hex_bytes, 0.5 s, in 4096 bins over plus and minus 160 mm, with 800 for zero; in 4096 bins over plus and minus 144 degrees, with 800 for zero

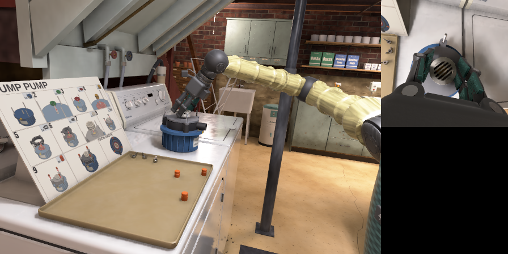R -20 186 1029, -49 83 27, 48 0 88, 56. Camera 342, 2 24 97, 100 -7 0

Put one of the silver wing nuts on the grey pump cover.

8357FE7B77FF8028005C3
